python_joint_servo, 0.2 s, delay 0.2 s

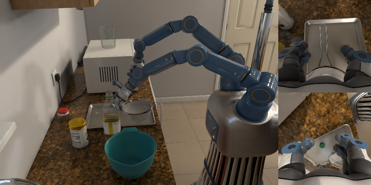R joints 1 42 -8 75 -17 57 -144, 590 -268 157, 10 0 -99, -82 57 -9, 44, tips 0 -34 116, 15 32 118, -15 33 117. L joints -35 73 -28 59 -24 22 135, 725 -57 115, 68 0 -73, 0 -100 0, 71, tips 0 48 116, 15 -46 118, -15 -46 118. Torso joints 252. Camera 656 1132 770, -5 -89 -45, -100 7 -2
right.servo_j([0.016, 0.725, -0.138, 1.302, -0.290, 0.989, -2.522])
right.gripper.move(0.044)
right.move_thumb(0.000, -0.034, 0.116)
right.move_index(0.015, 0.032, 0.118)
right.move_middle(-0.015, 0.033, 0.117)
left.servo_j([-0.607, 1.268, -0.496, 1.026, -0.416, 0.380, 2.358])
left.gripper.move(0.071)
left.move_thumb(0.000, 0.048, 0.116)
left.move_index(0.015, -0.046, 0.118)
left.move_middle(-0.015, -0.046, 0.118)
torso.move(0.252)

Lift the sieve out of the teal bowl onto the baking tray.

right.servo_j([0.016, 0.727, -0.138, 1.300, -0.290, 0.989, -2.522])
left.servo_j([-0.679, 1.051, -0.480, 1.177, -0.449, 0.456, 2.330])
left.gripper.move(0.072)
left.move_index(0.015, -0.047, 0.118)
left.move_middle(-0.016, -0.046, 0.117)
